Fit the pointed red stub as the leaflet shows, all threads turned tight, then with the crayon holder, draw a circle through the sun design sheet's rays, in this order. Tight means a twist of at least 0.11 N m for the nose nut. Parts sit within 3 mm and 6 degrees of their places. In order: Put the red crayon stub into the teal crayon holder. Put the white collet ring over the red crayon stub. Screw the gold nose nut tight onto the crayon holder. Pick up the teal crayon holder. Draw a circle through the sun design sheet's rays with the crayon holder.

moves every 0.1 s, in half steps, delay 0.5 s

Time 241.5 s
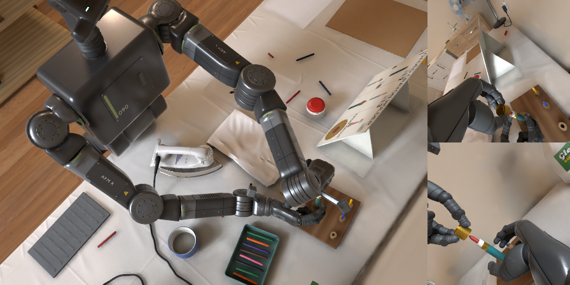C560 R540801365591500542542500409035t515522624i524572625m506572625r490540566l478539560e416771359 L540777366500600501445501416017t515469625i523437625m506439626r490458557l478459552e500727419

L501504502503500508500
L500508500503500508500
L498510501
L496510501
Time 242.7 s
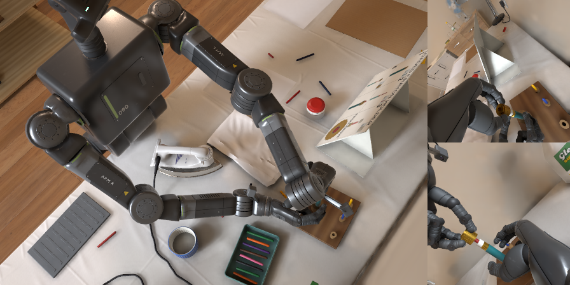C560 R540801365591500542542500409035t515522624i524572625m506572625r490540566l478539560e416771359 L540781366496600503445500417017t515469624i524436625m506439626r490459559l478459553e497727416

L496508501
L497508503
L499510503
L499510503
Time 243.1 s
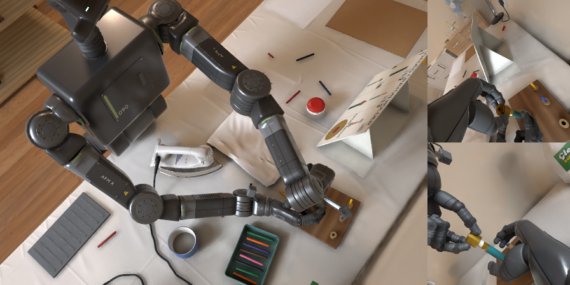C560 R540801365591500542542500409035t515522624i524572625m506572625r490540566l478539560e416771359 L540784366496600503445500417017t515469624i524436625m506439626r490459559l478459553e496728416

L496510501e494496494
Le496496495
hold
hold
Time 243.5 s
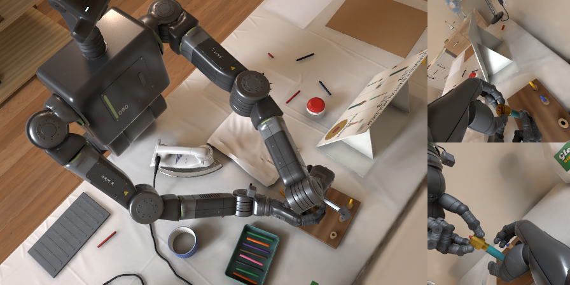C560 R540801365591500542542500409035t515522624i524572625m506572625r490540566l478539560e417771359 L540786366496600503445500417017t515469624i524436625m506439626r490459559l478459553e496728415

hold
Rt500505500i500495500m500495500
Rt500504500i500498500m500498500l501500499 Lt500495499i499504499l501500501
Rt500502500i500498500m500498500
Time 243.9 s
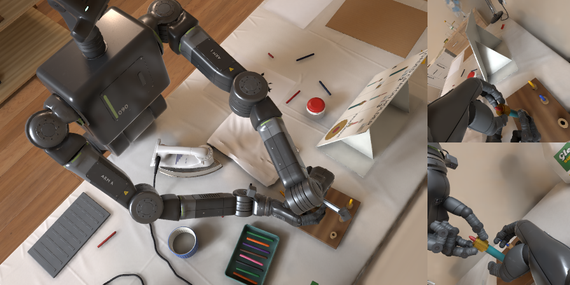C560 R540801365591500542542500409035t515522624i524572625m506572625r490540566l478539560e417771359 L540788366496600503445500417017t515469624i524436625m506439626r490459559l478459553e495728415

Rt500504500i500495500m500495500
hold
Rt500504500i500495500m500495500
Rt500504500i500494500m500495500
Rt500504500i500495500m500495500
